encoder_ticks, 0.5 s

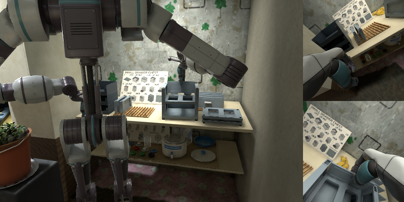R joints -16 54 21 120 37 -65 36, 499 -558 979, 9 0 -100, 94 -33 8, 0, tips 20 48 154, 29 66 156, 6 68 155. L joints 19 52 -63 134 3 -66 57, 356 97 820, 0 -1 -100, -94 35 -1, 26, tips 21 -35 153, 30 -81 155, 6 -81 155. Torso joints 570. Base. Camera -930 -115 1253, 95 -15 -27, -16 -99 -3
1867,2667,2291,3411,2471,1305,2454,0,20,48,154,29,66,156,6,68,155,2260,2639,1335,3573,2080,1293,2691,26,21,-35,153,30,-81,155,6,-81,155,570,0,0,2048

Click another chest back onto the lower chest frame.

1889,2659,2263,3408,2424,1287,2489,0,24,76,143,29,47,148,7,60,151,2260,2639,1335,3573,2080,1292,2691,26,21,-35,153,30,-81,154,6,-81,155,570,0,0,2048
